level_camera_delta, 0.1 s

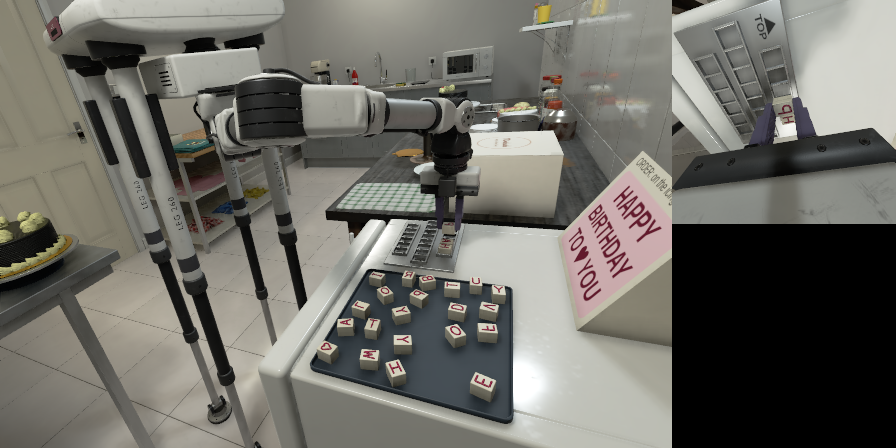R 203 348 689, -1 100 0, 91 1 -41, 25. Base. Camera 409, -5 42 91, 99 12 0

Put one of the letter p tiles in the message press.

R501506508500499500494
